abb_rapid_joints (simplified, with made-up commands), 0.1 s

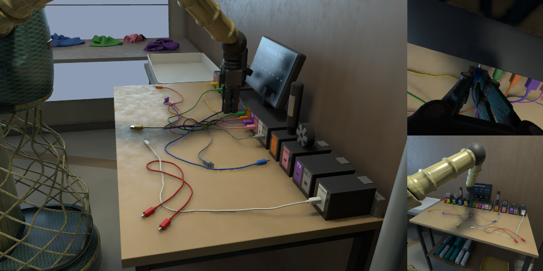R joints 118 23 34 88 -55 -52 33, 835 -188 48, -1 0 -100, 9 -100 0, 12. Torso joints 659. Base. Camera 564 -1401 523, 13 89 -43, 99 -13 2
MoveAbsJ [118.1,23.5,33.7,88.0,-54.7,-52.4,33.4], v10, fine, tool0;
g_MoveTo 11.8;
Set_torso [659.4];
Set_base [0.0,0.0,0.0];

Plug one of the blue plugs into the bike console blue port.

MoveAbsJ [117.5,23.1,34.0,86.7,-54.4,-52.8,32.8], v60, fine, tool0;
g_MoveTo 0.0;
